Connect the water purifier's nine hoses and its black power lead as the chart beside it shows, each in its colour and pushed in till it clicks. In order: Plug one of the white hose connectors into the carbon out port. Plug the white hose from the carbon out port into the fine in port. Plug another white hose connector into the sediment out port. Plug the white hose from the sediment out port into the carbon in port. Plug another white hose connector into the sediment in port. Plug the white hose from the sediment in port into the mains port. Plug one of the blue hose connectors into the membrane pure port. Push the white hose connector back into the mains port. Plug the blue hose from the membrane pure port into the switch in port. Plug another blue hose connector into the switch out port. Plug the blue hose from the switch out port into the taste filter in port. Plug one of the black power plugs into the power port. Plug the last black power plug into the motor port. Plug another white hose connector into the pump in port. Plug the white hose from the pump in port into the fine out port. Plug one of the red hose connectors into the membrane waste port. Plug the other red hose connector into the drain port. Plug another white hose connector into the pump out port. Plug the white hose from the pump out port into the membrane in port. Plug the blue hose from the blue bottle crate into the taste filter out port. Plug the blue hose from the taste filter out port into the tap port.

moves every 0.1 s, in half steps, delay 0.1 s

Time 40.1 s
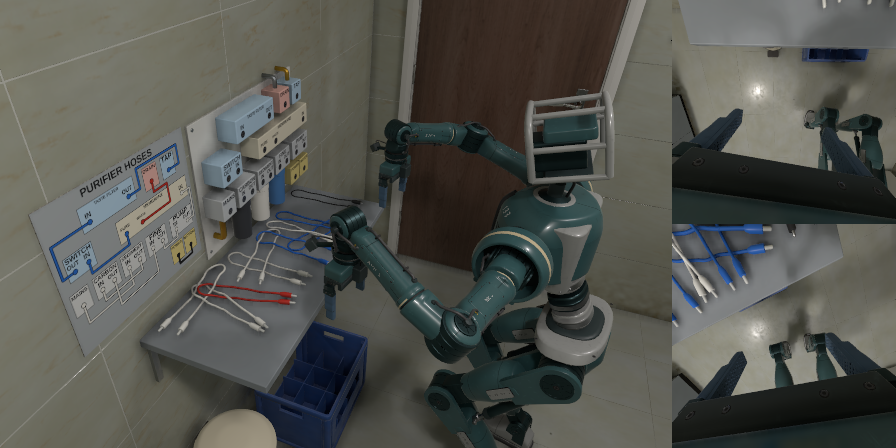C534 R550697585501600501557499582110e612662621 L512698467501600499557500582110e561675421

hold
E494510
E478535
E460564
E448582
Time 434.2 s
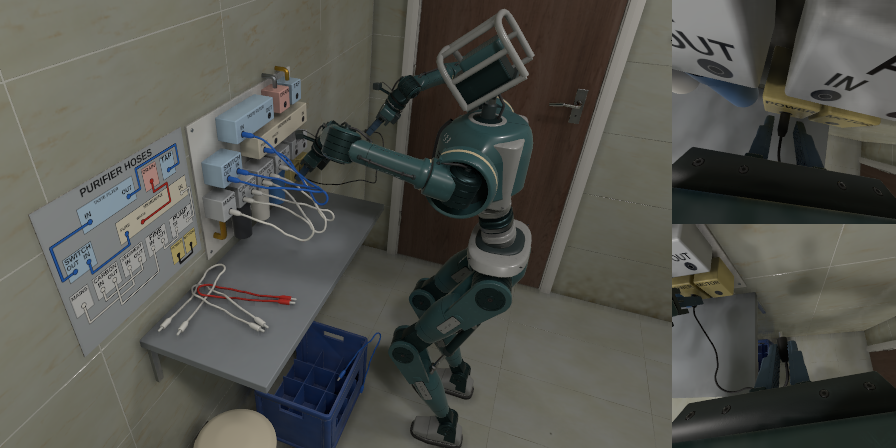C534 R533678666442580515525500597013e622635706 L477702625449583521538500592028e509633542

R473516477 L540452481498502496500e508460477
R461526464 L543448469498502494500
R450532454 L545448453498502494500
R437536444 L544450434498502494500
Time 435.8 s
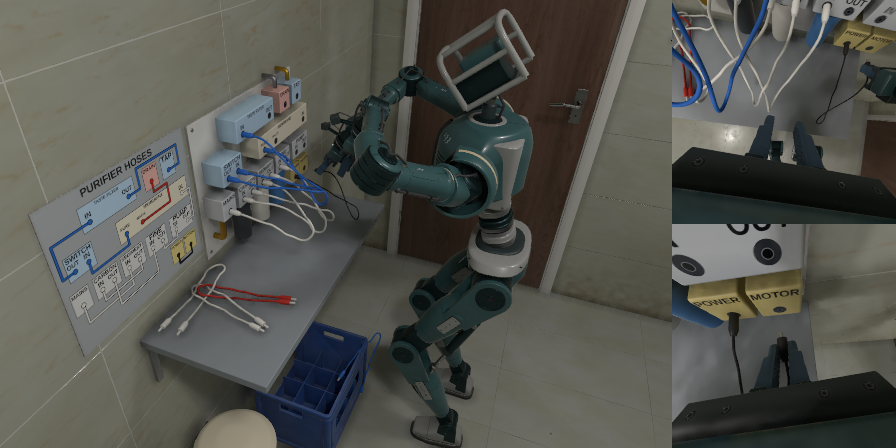C534 R490702637442580515526500597013e569638683 L512667564466592518545500589028e527621480

L517510391494504490500
L514520392494504490500
R500500500 L510528394494504490500
L504536394494504490500
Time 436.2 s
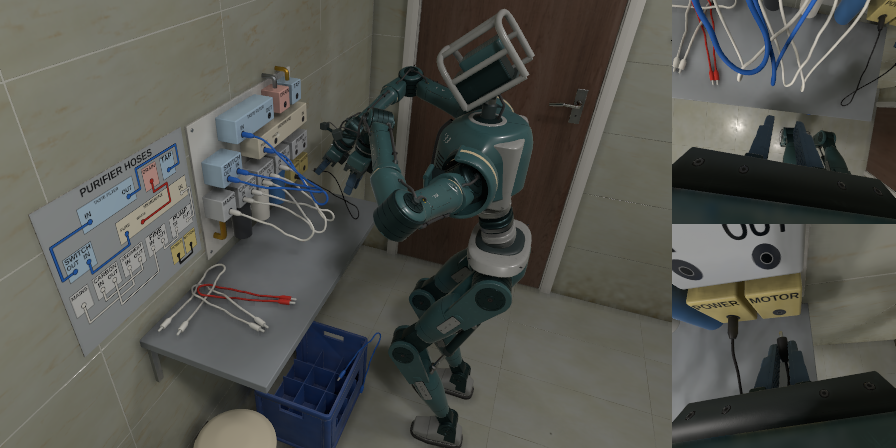C534 R489702638442580515526500597013e569638683 L516669542473595515547499588028e539638462

L500542396492504490500
L497542406492502490500
L498538418494502492500e558570482
L498532434495502493500
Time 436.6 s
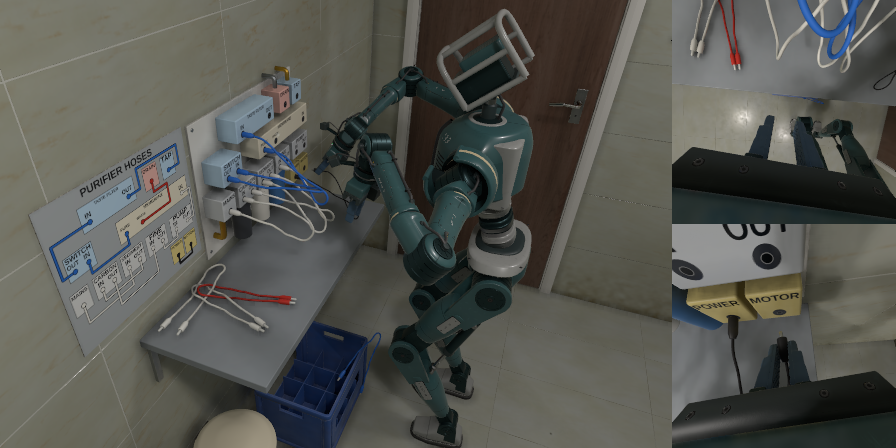C534 R489702638442580515526500597013e569638683 L517678519481597511550500587028e557660451

L499524451496502495500
L499514472
hold
hold
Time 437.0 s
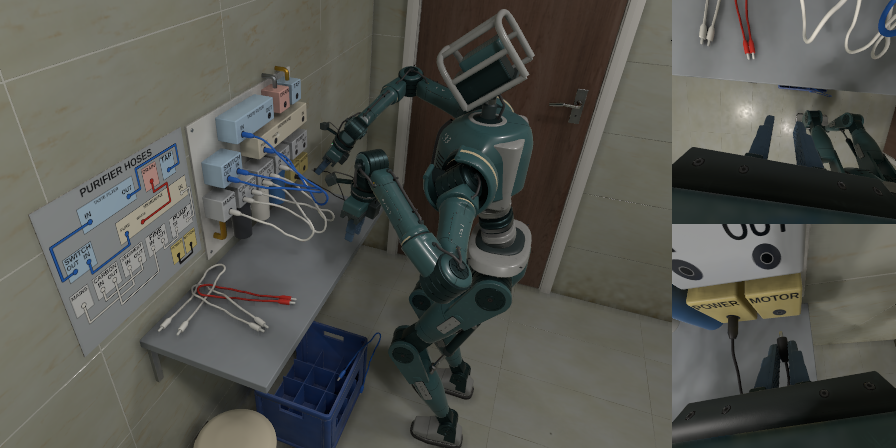C534 R489702638442580515526500597013e569638683 L516682510484598510551500586028e562665451

hold
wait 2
R499500498
hold
hold
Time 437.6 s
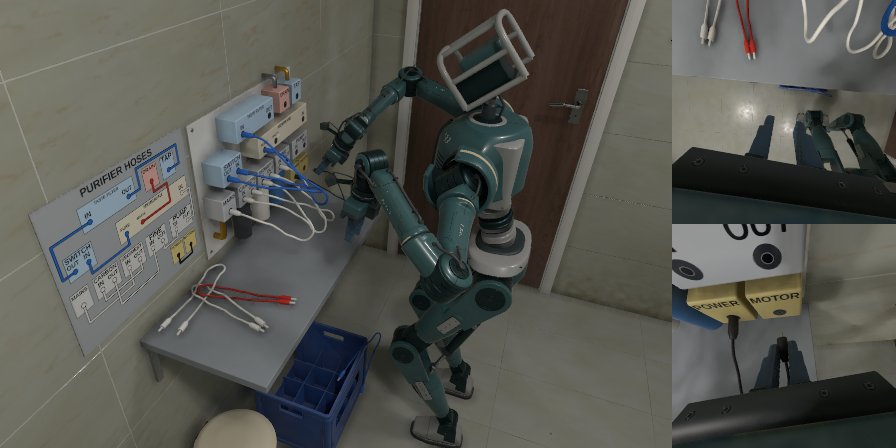C534 R489702638442580515526500597013e569638683 L516682510484598510551500586028e562665451

hold
R496500502500504500500
R490500502500508500500
R487500501500512500500
R488498503500512500500
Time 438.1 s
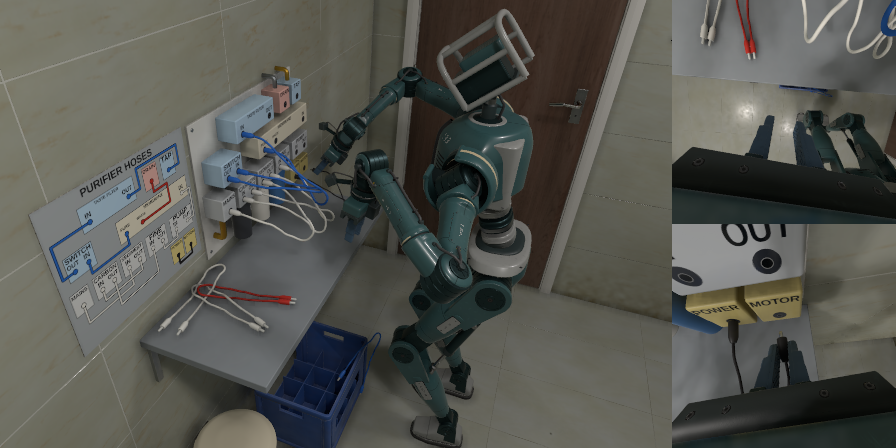C534 R488702638443580517529500596013e568638682 L516682510484598510551500586028e562665451

R488498503499512498500e487494484
R486498504499510498500
R484500504502506499500
R485500506500504500500
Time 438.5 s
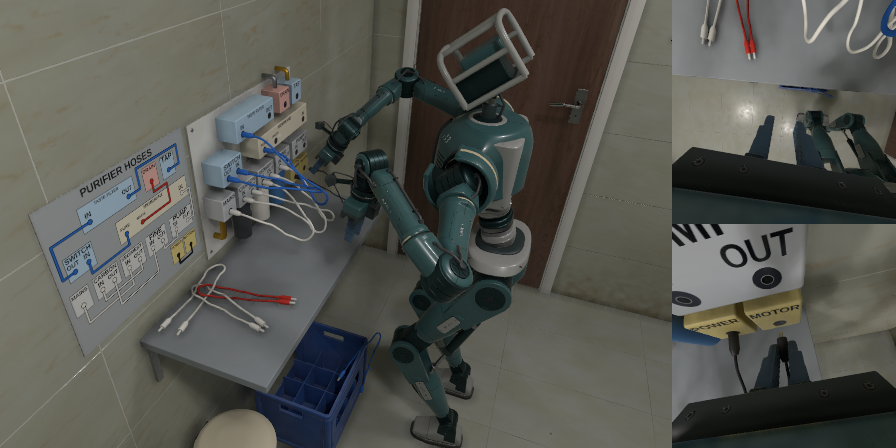C534 R484702639445581522537500593013e565638678 L516682510484598510551500586028e562665451

R483500507
R487500505
R493500503
hold
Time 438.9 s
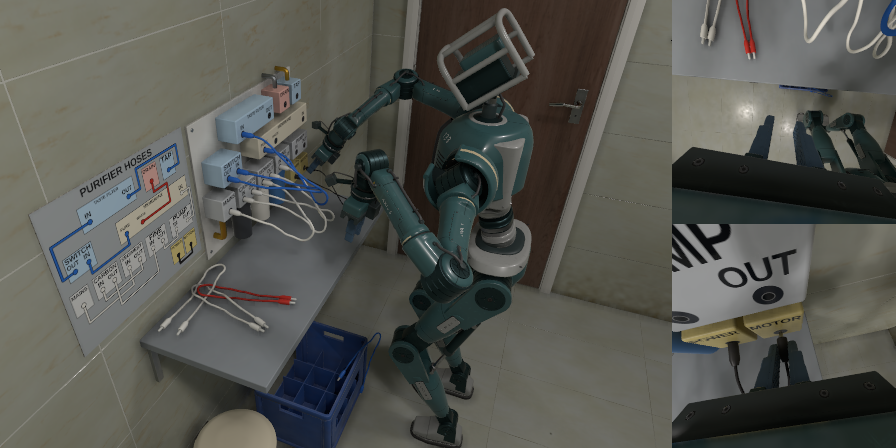C534 R482702640446581522538500592013e564638677 L517682510484598510551500586028e562665451

hold
R492500501
R486500504
R484500504
R481500506
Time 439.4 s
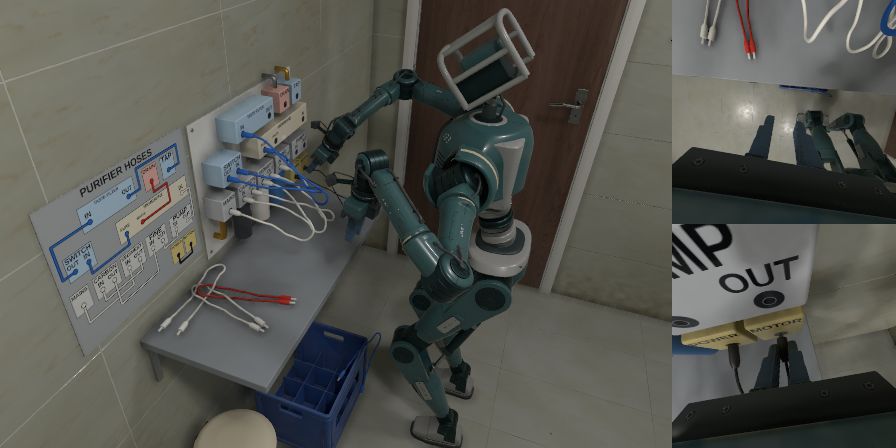C534 R481702640446581523539500592013e564639677 L517682510483598510551500586028e562665451

R479500507
R479500507
hold
hold
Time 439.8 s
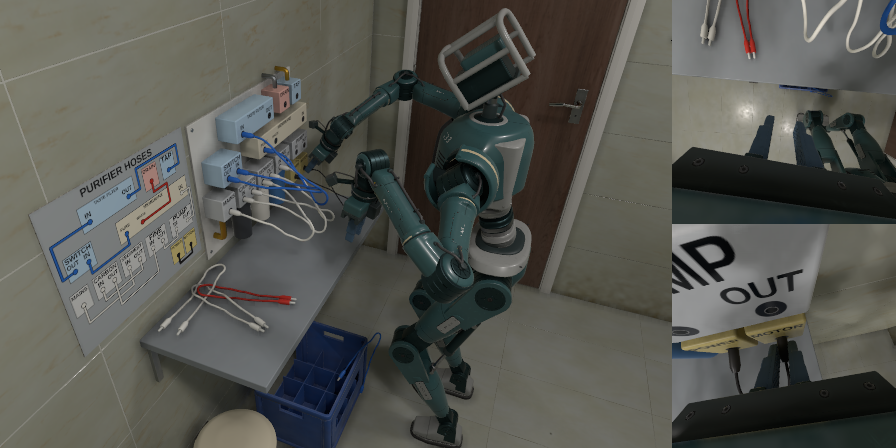C534 R480702641447582522539500592013e563639676 L517681510483598510551500586028e562665451

hold
R484500504
R488500503
R492500501
R496500500
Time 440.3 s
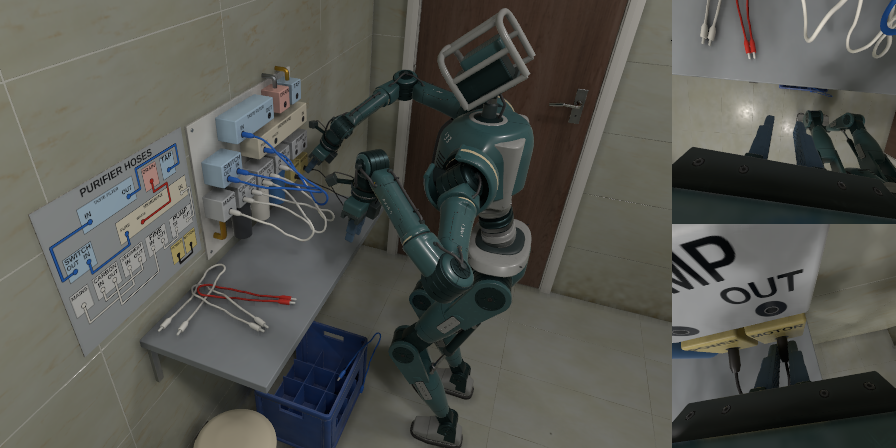C534 R480702641446581523539500592013e563639677 L517681510483598510551500586028e562665451

R499500498
R503500497
hold
hold
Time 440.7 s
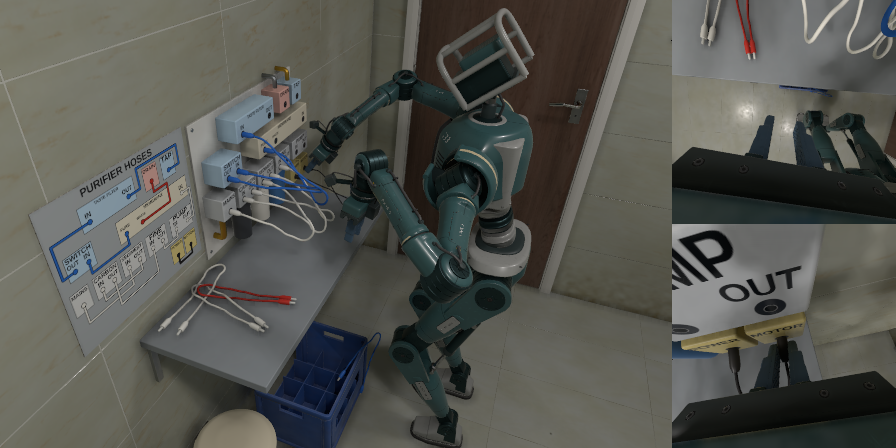C534 R480702641445581523538500592013e564639677 L516682510484598510551500586028e562665451

R501500497500500500515
R500500500
hold
R501498502
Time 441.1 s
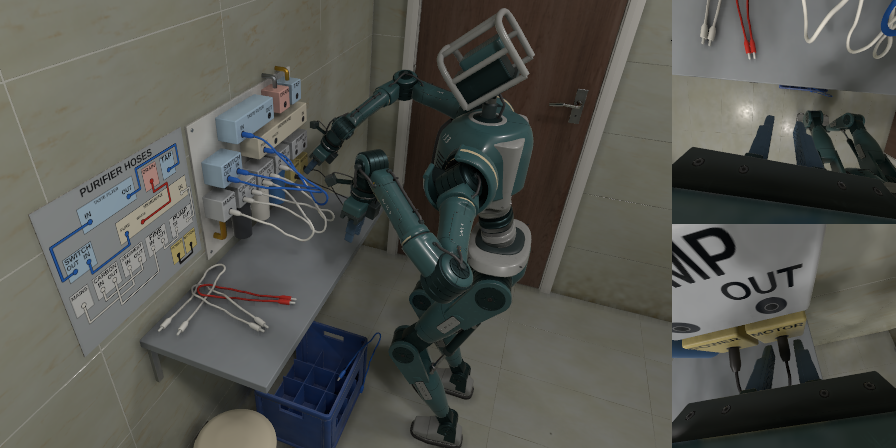C534 R480702641445581523538500592028e564639677 L516682510484598510551500586028e562665451

R511488495499500498500e504484500
R522472491
R534460488498498496500
R540454487
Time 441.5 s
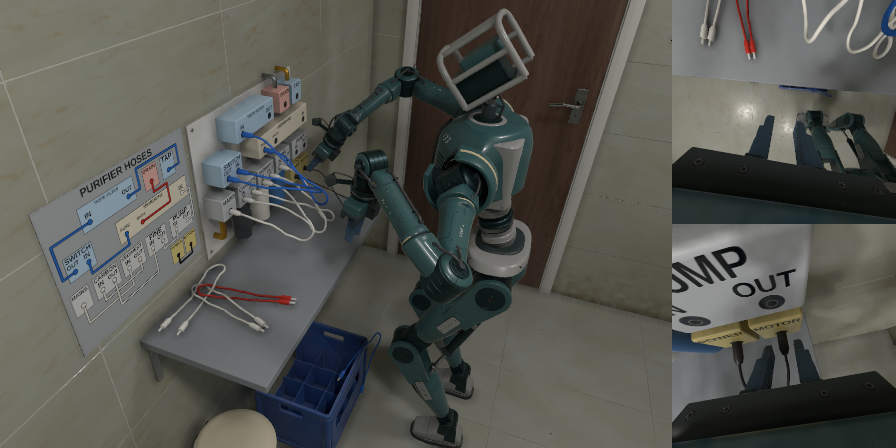C534 R484698639446581522538500592028e565636677 L516682510484598510551500586028e562665451

R551454498498498494500
R564460514498498490500
R574470536495496487500e559478547
R581482553495496487500e571486555
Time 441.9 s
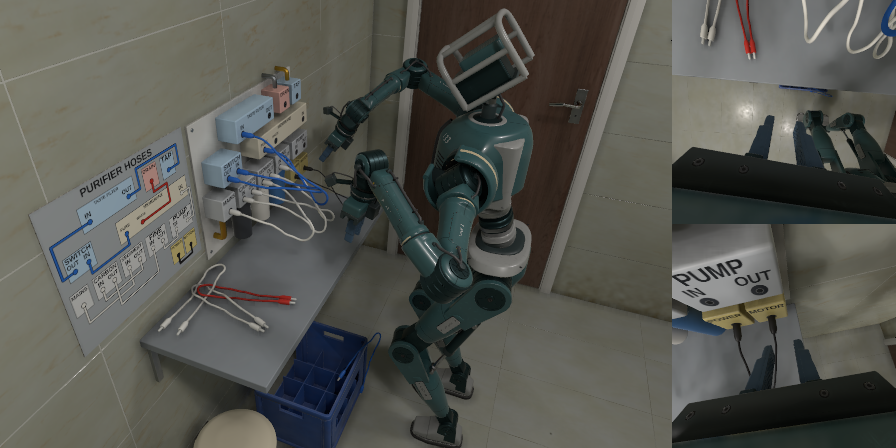C534 R498688642451585519536500593028e575630686 L516682510484598510551500586028e562665451

R584488560494496485500e581496559
R585490562494494485500e586500555
R587490559496494484500
R590490555496496484500
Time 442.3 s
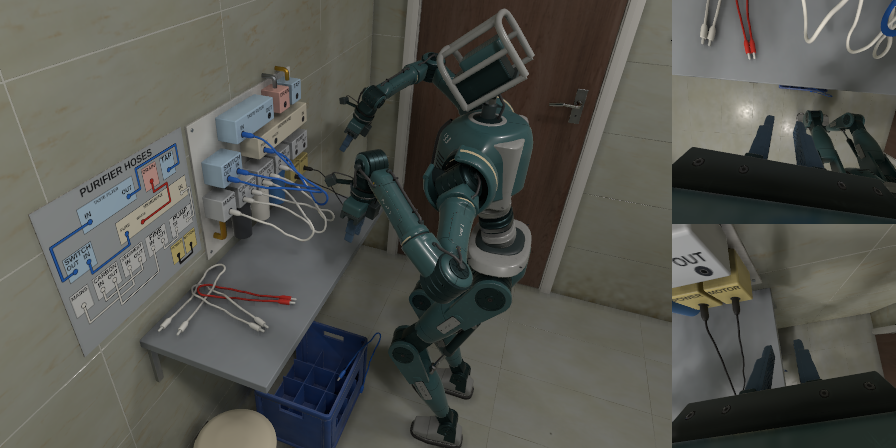C534 R513686653457589514532500595028e588629695 L516682510484598510551500586028e562665451

R593490550496496484500
R594490548496496486500
R597490544496496486500
R598490542495496487500
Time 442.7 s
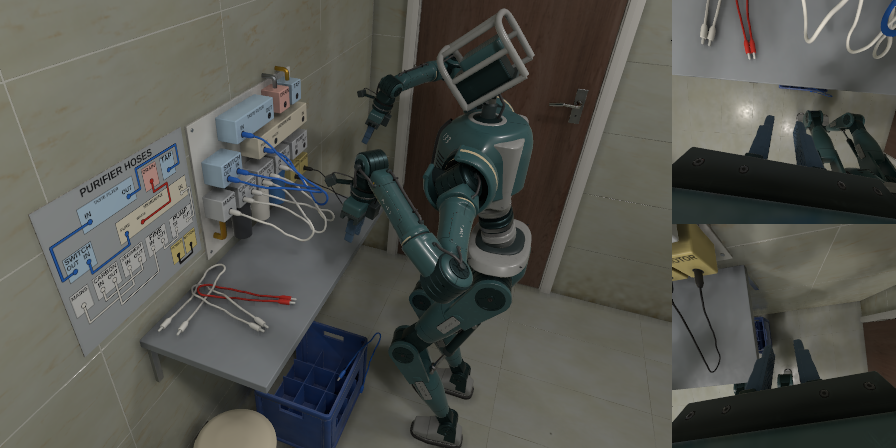C534 R536683665466594510529500596028e613633705 L516682510484598510551500586028e562665451

R598492542495496487500
R599492539496496486500
R600490536497496488500
R597490535497496488500
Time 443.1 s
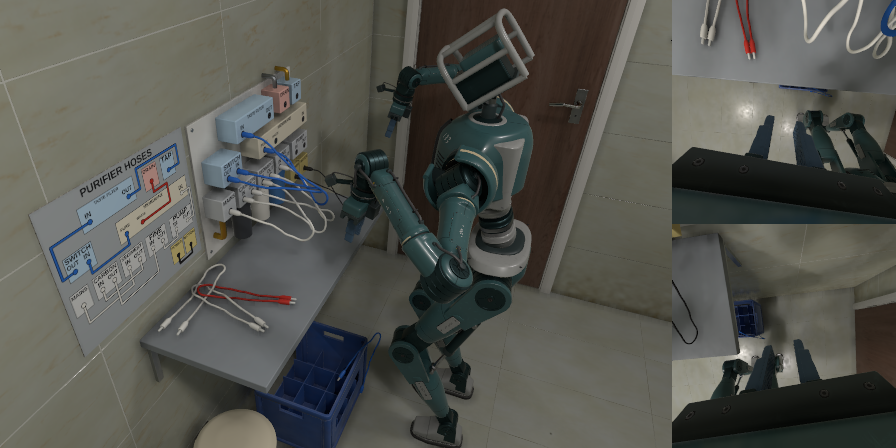C534 R554682673473596507526500596028e629639707 L516682510484598510551500586028e562665451

R591492531497496488500
R581492527497496488500
R564494523498498490500
R546496517
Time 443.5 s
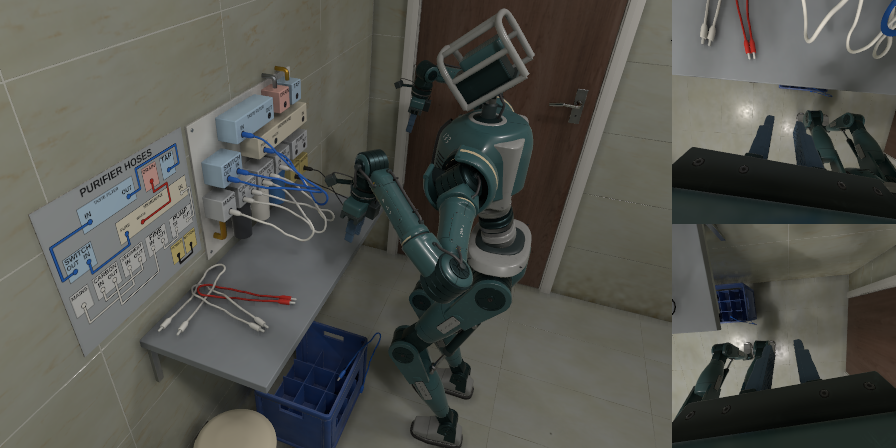C534 R573680680480598505524500597028e650650704 L516682510484598510551500586028e562665451

R525498509498500496500
hold
hold
hold
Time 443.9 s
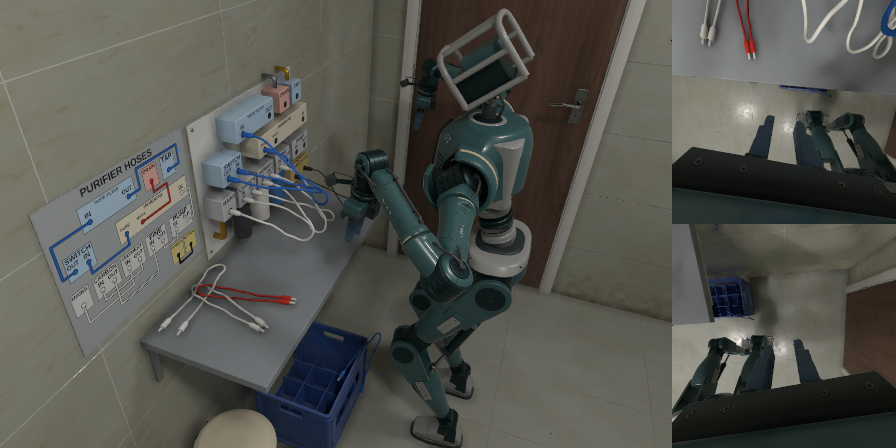C534 R577679681481598504524500597028e652652704 L516682510484598510551500586028e562665451

hold
B500501500
B500503500
R500500500 B500506500
B500508500
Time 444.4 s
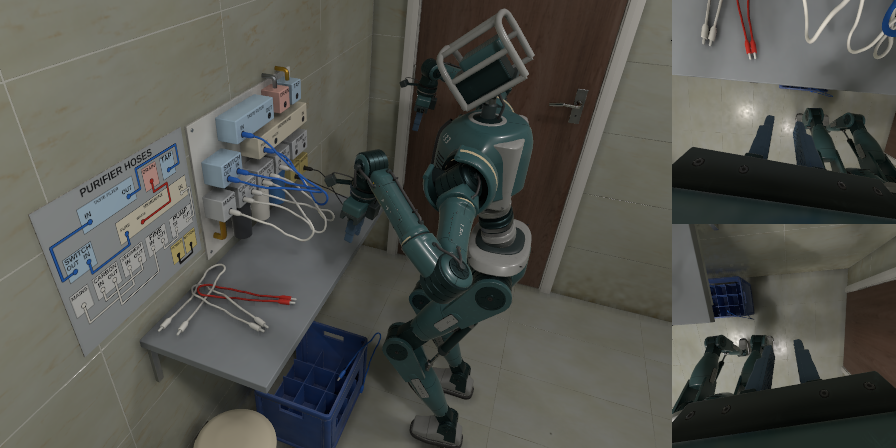C534 R576679680482598504524500597028e652652703 L516682510484598510551500586028e562665450

B500511500
B500513500
B500515500
B500516500
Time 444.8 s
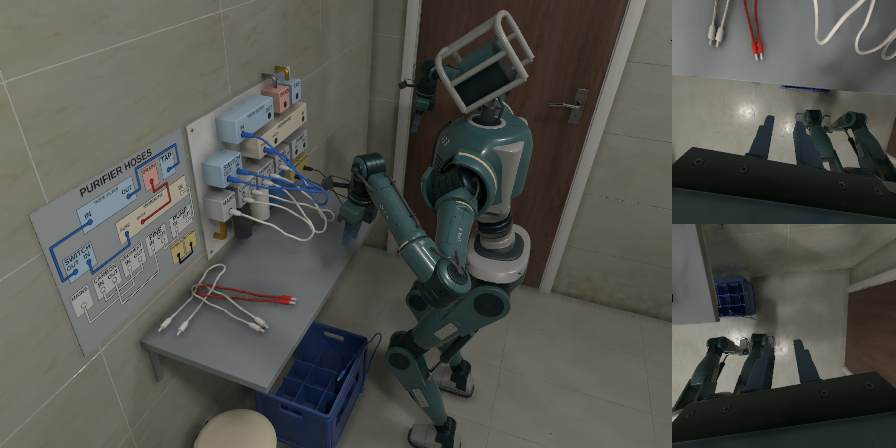C534 R574679675482598504524500597028e650652697 L514682504484598510551500586028e560665445

B500519500
B500521500
B500523500
B500525500
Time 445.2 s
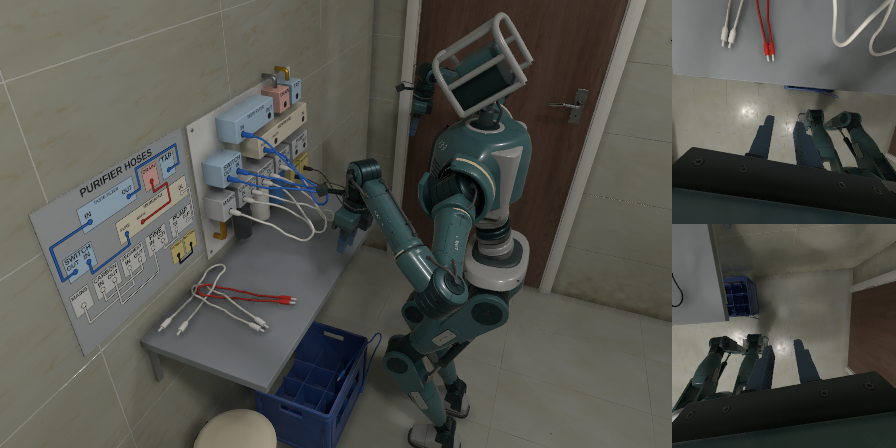C534 R571679667482598504524500597028e646652689 L511682496484598510551500586028e556665436

B500527500
B500528500
B500530500
B500531500
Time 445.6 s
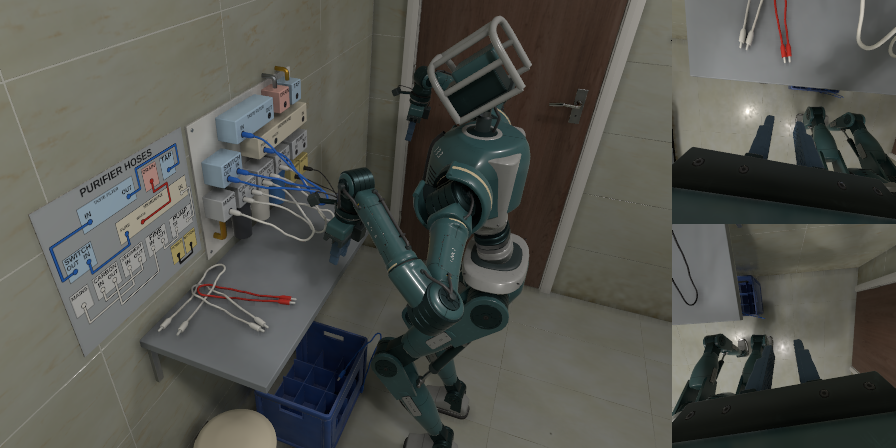C534 R566679656482598504524500597028e642652678 L506682485484598510551500586028e552665425

B500533500
B501534500
B501536500
B500537500
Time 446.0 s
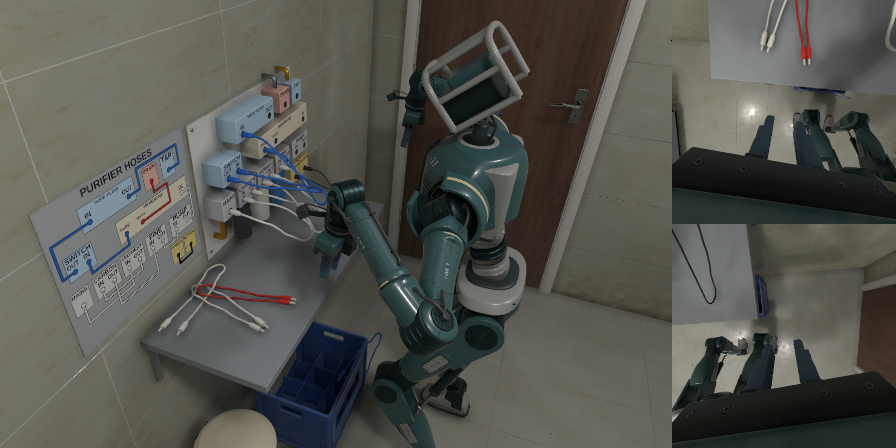C534 R561679642482598504524500597028e636652665 L500682471484598510551500586028e546665412

B500538500
B500538500
B500539500
B500540500
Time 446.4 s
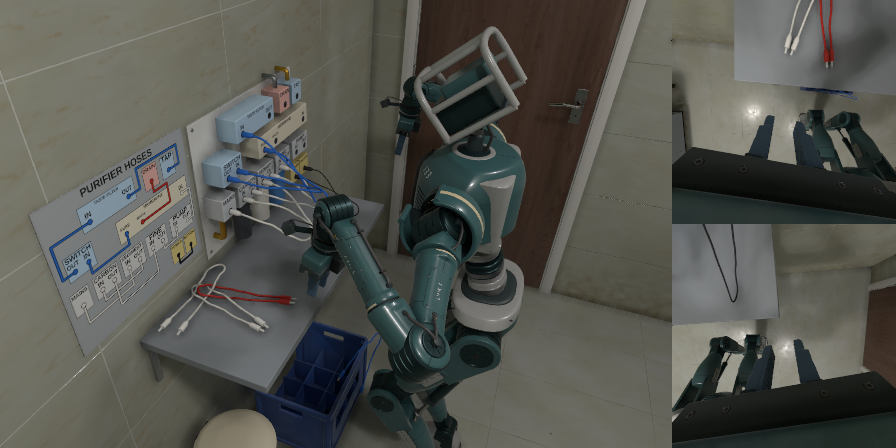C534 R554679627482598504524500597028e630652649 L494682456484598510551500586028e540665396

B500540500
B500540500
B500541500
B500541500
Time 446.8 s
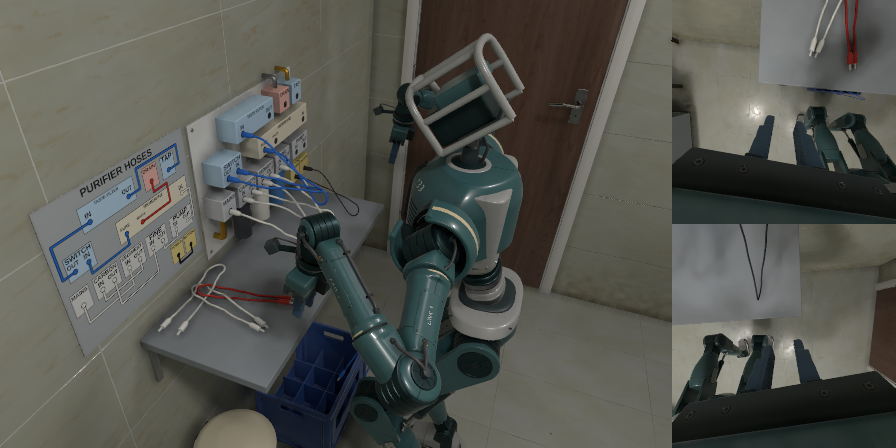C534 R548679611482598504524500597028e623652633 L487682440484598510551500586028e533665380

B500541500
B500541500
B500541500
B500540500
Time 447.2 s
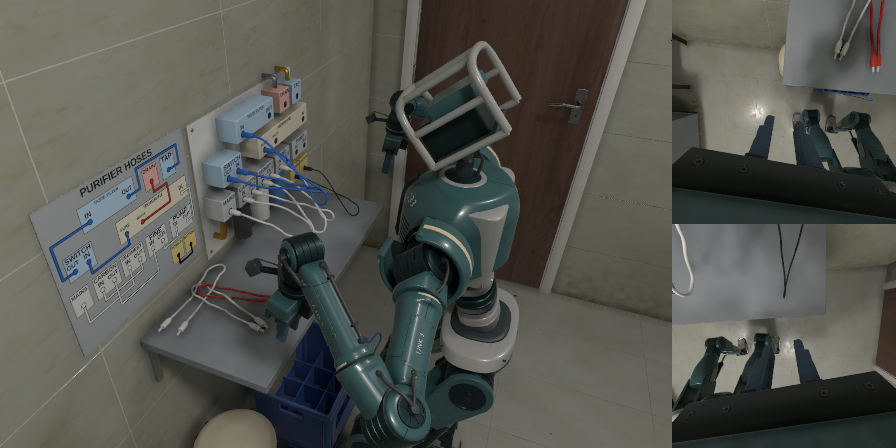C534 R542679596482598504524500597028e618652621 L482682426484598510551500586028e528665368

B500539500
B501538500
B501538500
B500537500
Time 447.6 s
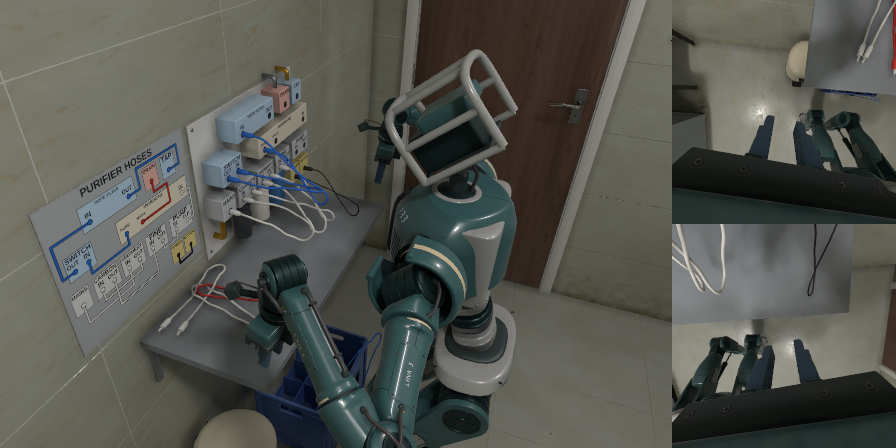C534 R535679581482598504524500597028e612652605 L475682410484598510551500586028e522665352

B500536500
B500534500
B500533500
B500532501
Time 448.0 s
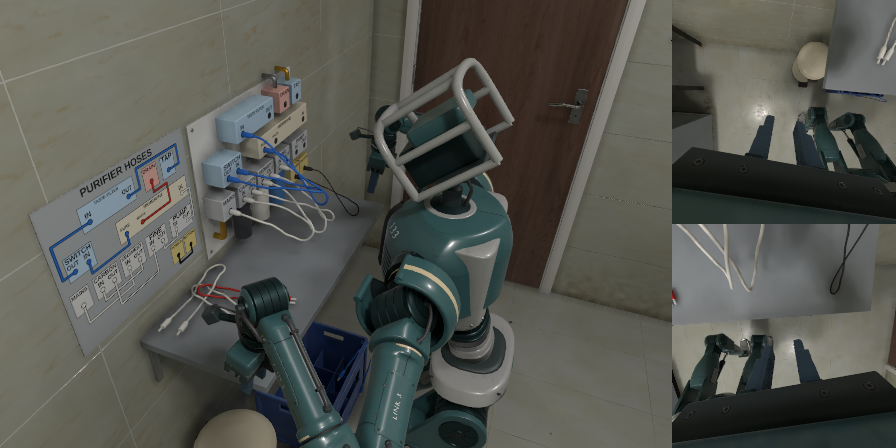C534 R530679567482598504524500597028e606652591 L469682396484598510551500586028e516665338

B500530501
B500528500
B500527499
B500525500
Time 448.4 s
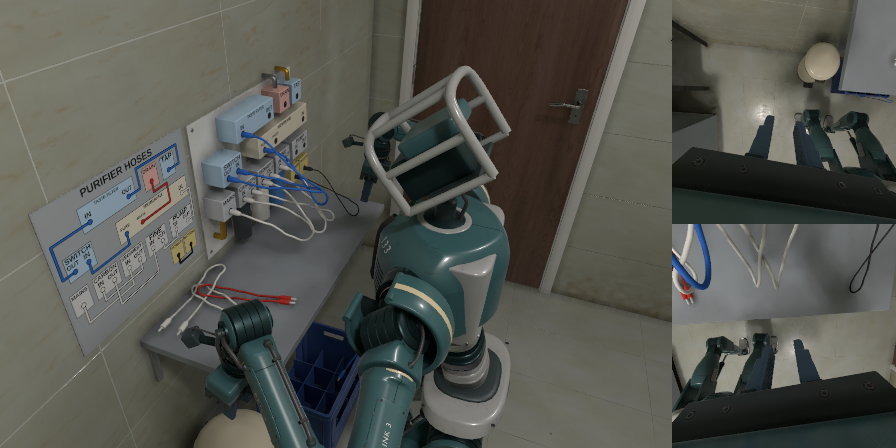C534 R525679555482598504524500597028e601652579 L465682384484598510551500586028e511665326

B500523500
B500521500
B500519500
B500517500
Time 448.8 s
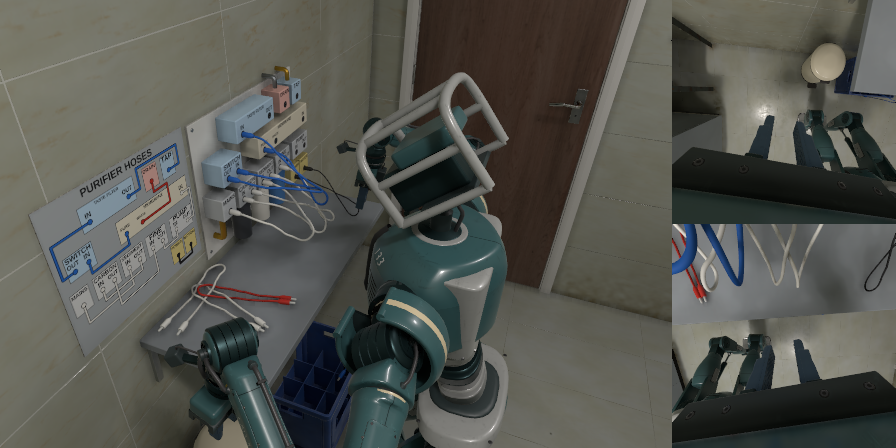C534 R521679546482598504524500597028e597652569 L461682375484598510551500586028e507665316

B500515500
B500513500
B500511500
B500508500
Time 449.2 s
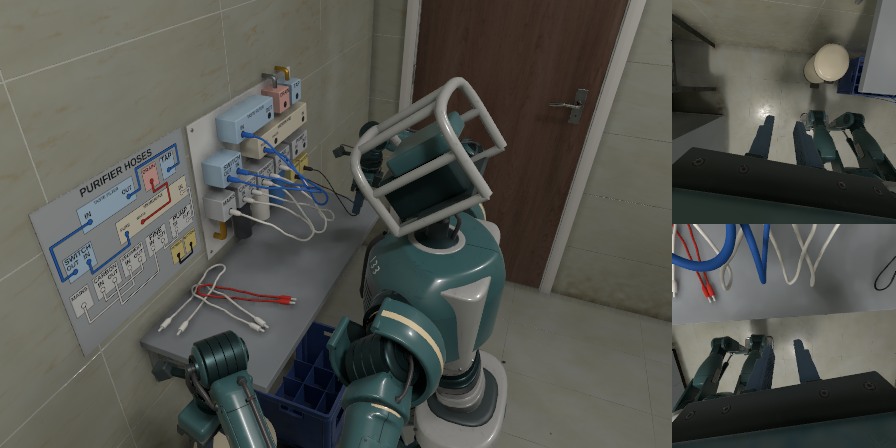C534 R518679539482598504524500597028e594652562 L458682369484598510551500586028e504665309

B500506500
hold
B500501500
hold
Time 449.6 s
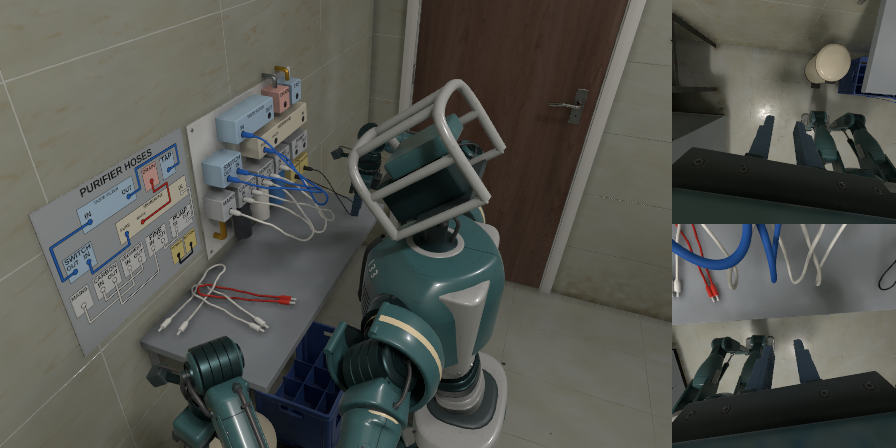C534 R518679538482598504524500597028e593652561 L458682367484598510551500586028e504665308

hold
hold
L497496519
L491492541
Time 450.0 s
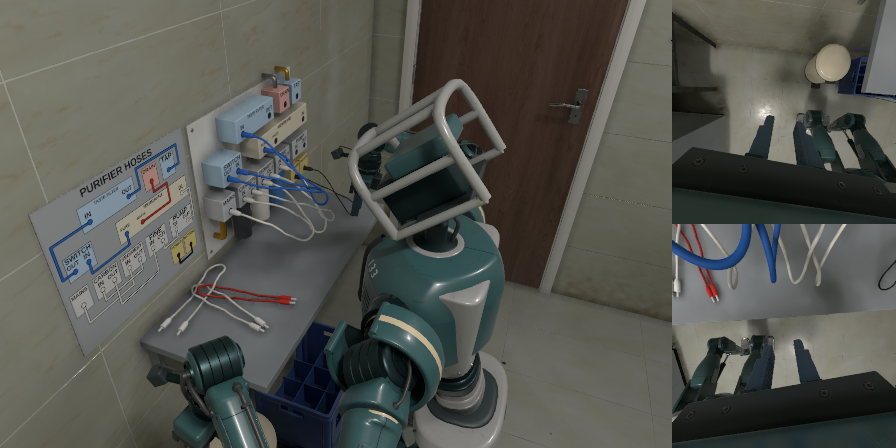C534 R518679538482598504524500597028e593652561 L458681369484598510551500586028e502663308

L487490562500498500500
L484486576
L481484590499498498500
L477484601499496498500
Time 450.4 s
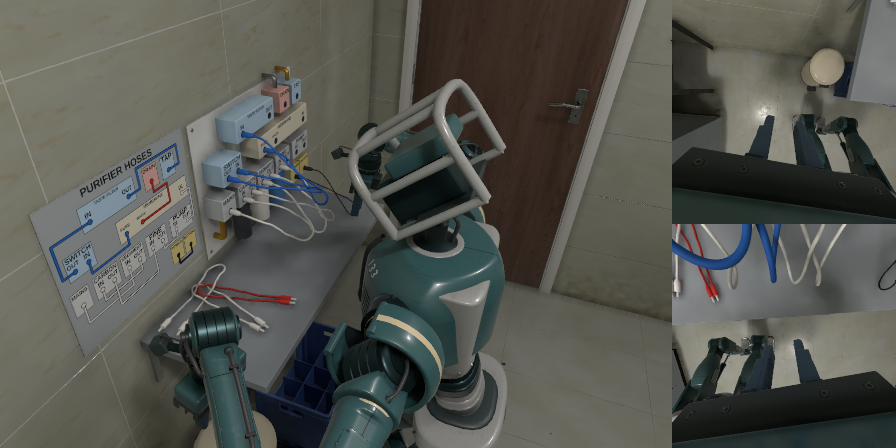C534 R518679538482598504524500597028e593652561 L455679381484598509550500587028e493654310

L477486605502496499500
L477488605503498501500e428418571
L477492605503498503500e435424579
L477494605504496505500
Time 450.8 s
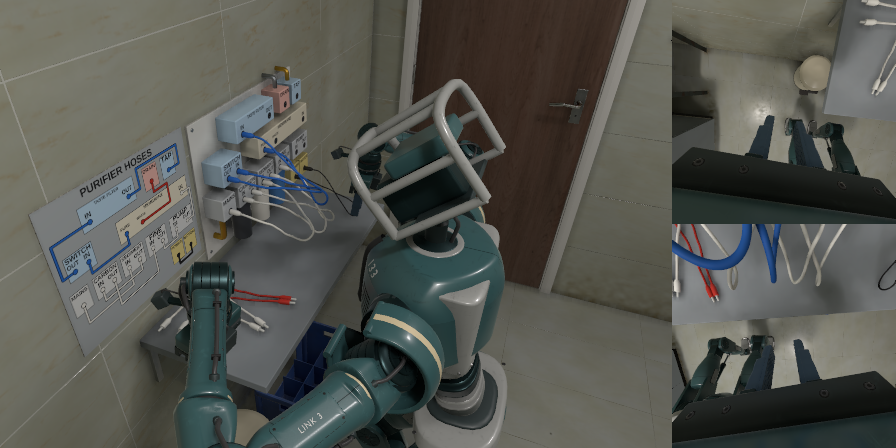C534 R518679538482598504524500597028e593652561 L449676406484598509547500588028e471631328

L477500607504496505500
L476504608504498505500
L475510606505498507500
L474514604506498510500e465474597
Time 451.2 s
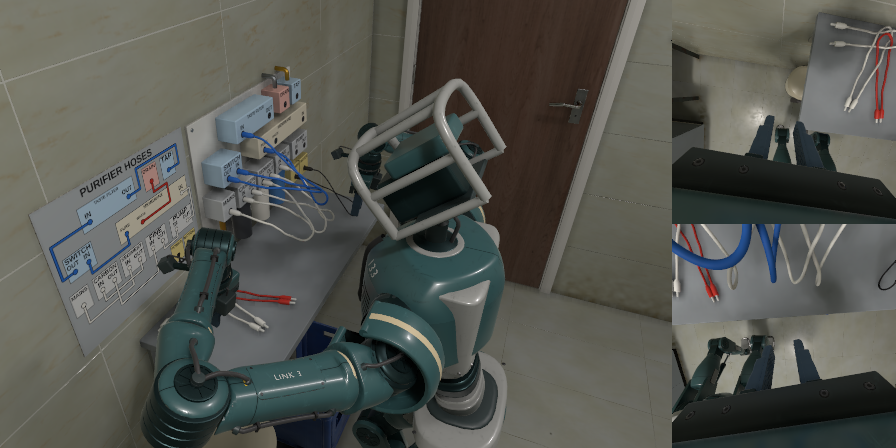C534 R518679538482598504524500597028e593652561 L444678429480597510545500589028e460622348

L474520604506496510500e470480595
L473526602507496512500e473492596
L473532602508498514500e476500594
L474536600508498514500e482506592
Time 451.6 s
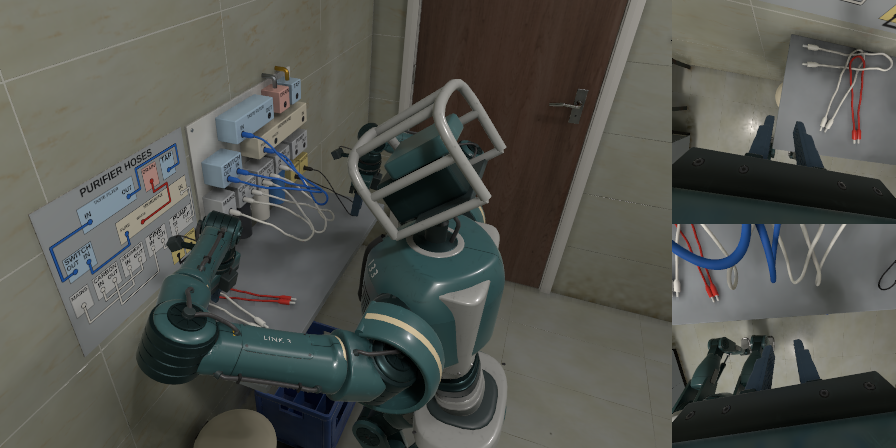C534 R518679538482598504524500597028e593652561 L439682448473595513543500590028e455619364

L475542595509498516500
L474548593510498518500
L474550593510498520500
L473550591508496520500
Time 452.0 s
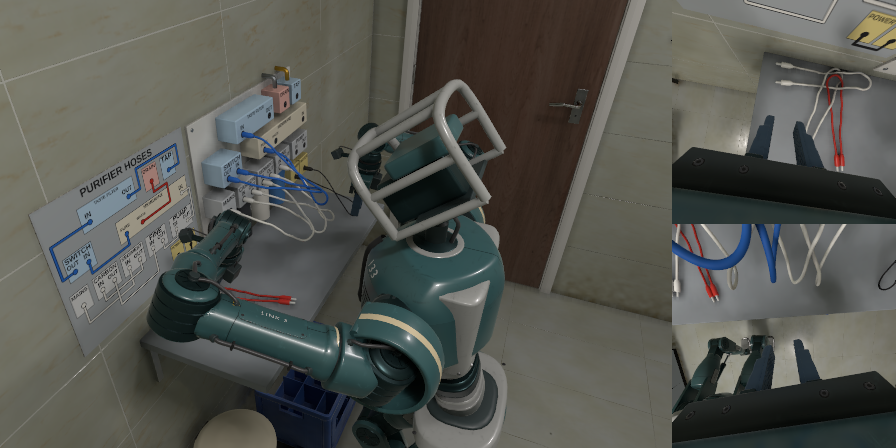C534 R518679538482598504524500597028e593652561 L433693471461590518541500591028e451624389

L473550591508496518500e505528591
L475550591510498518500
L477550581510498518500
L480550567507498517500
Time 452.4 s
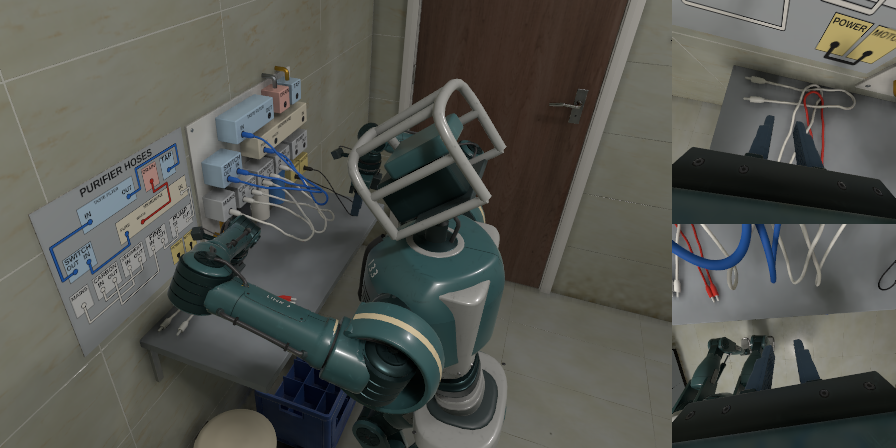C534 R518679538482598504524500597028e593652561 L429704490449583522539500592028e453632408

L485544541505498511500
L492538518502500506500
L495526504502500504500
L496516502
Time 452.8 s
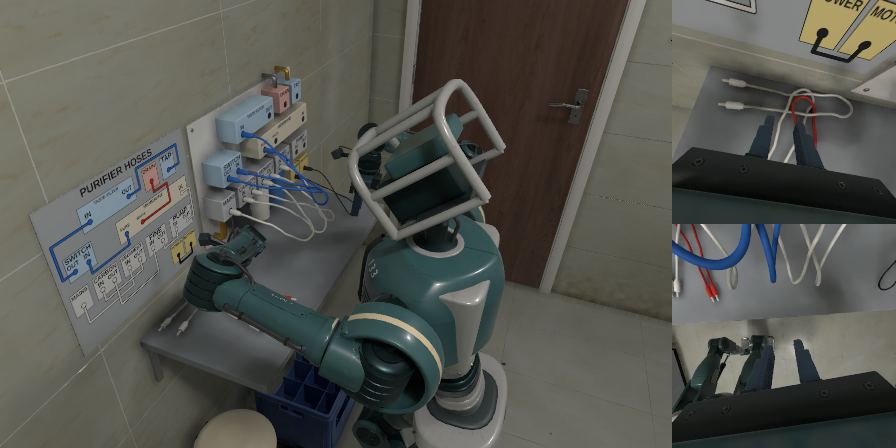C534 R518679538482598504524500597028e593652561 L427712496445580523539500592028e454637414

hold
hold
hold
L499514498
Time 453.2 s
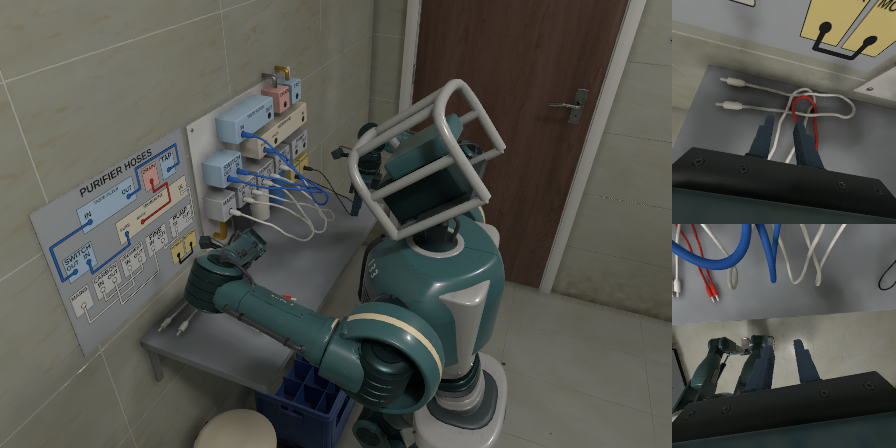C534 R518679538482598504524500597028e593652561 L427713496444580523538500592028e454639414

L499532498e500514506
L499550498e502520510
L497556499
L499550498
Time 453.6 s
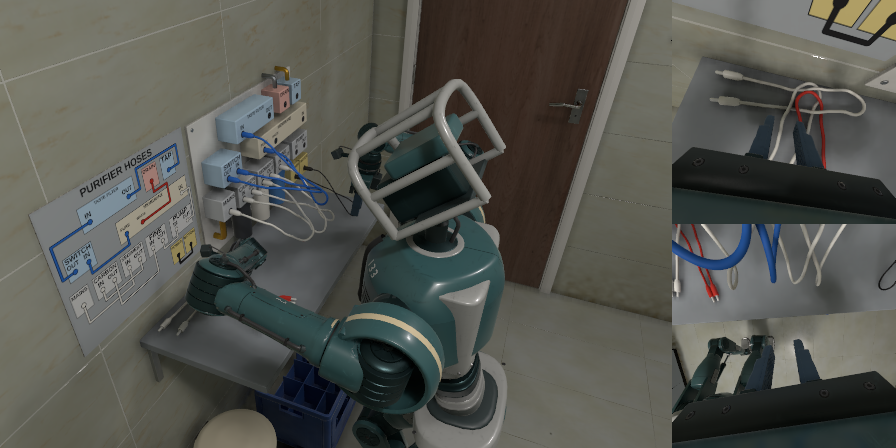C534 R518679538482598504524500597028e593652561 L426723495444580523538500592028e454643416

L499540498
L500528500
L500520500
L502512499
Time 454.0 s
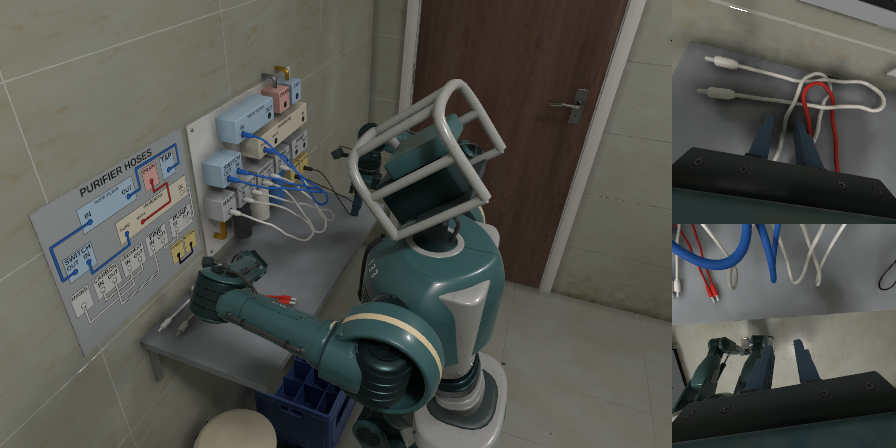C534 R518679538482598504524500597028e593652561 L426729495444580523538500592028e454648417

L500504500
hold
L500504500500500500472
hold
hold
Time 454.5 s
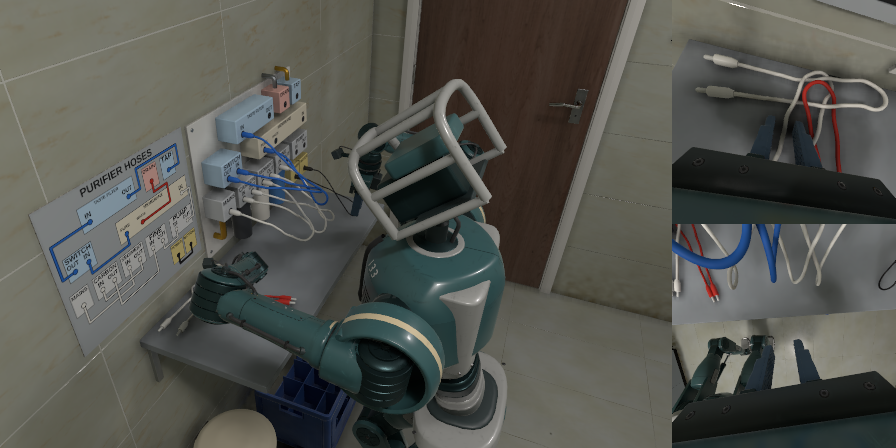C534 R518679538482598504524500597028e593652561 L426729495444579523538500592022e454648417

hold
hold
hold
hold
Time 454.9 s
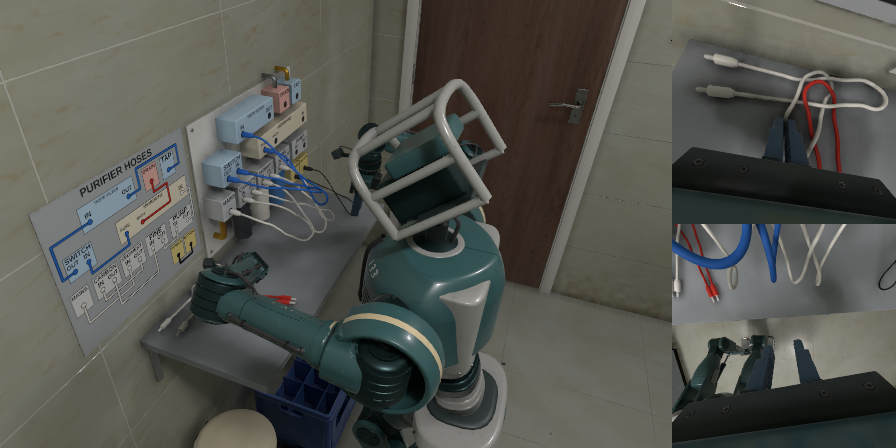C534 R518679538482598504524500597028e593652561 L426729495444580523538500592005e454648417

hold
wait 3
L498494501
L496484502
L496472502
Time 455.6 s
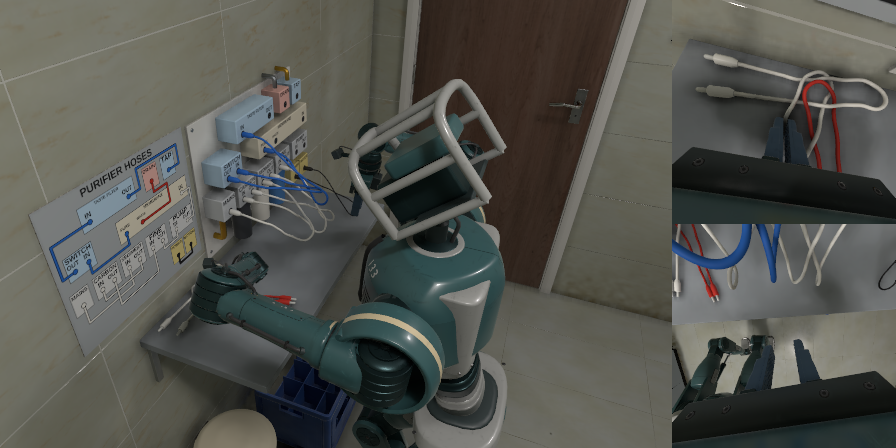C534 R518679538482598504524500597028e593652561 L426729495444580523539500592005e454648417

L498468501
L498478501
hold
L498500501
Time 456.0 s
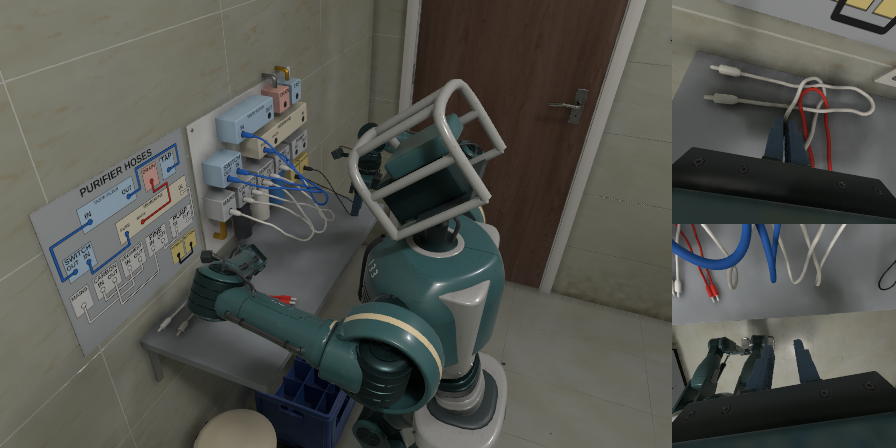C534 R518679538482598504524500597028e593652561 L426724495444580523539500592005e453645416

hold
hold
L500486504499502498500e503486501
L499468507499504498500e502478499
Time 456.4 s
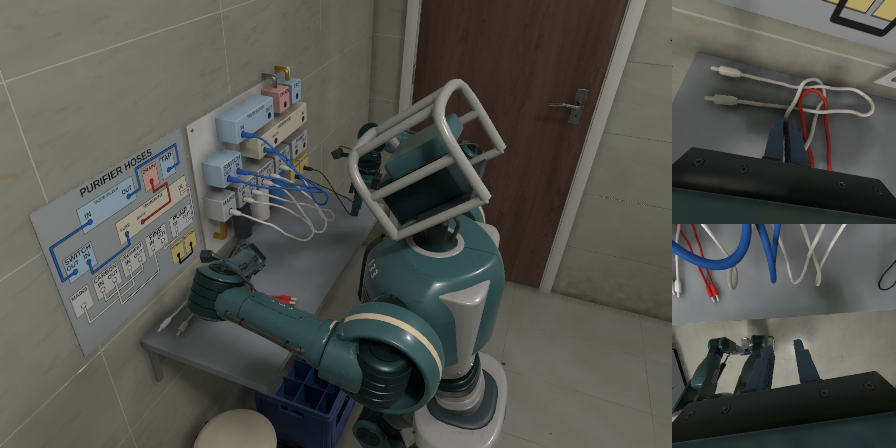C534 R518679538482598504524500597028e593652561 L426724496444580523538500592005e453645416

L498454510499506498500e501470493
L496448512499506498500
L497440514498506496500
L497436514498506496500
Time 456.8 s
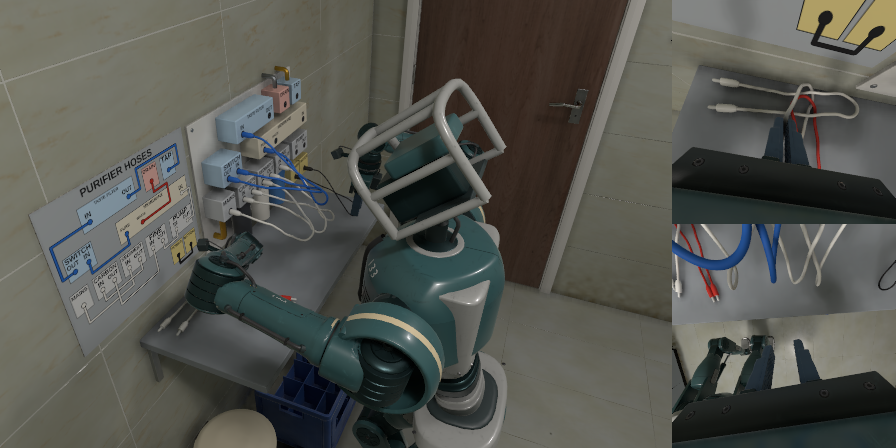C534 R518679538482598504524500597028e593652561 L425715498446581525542500591005e454640415

L496436512499506498500
L498436510
L498434510500502500500e508468499
L499434509e510466498
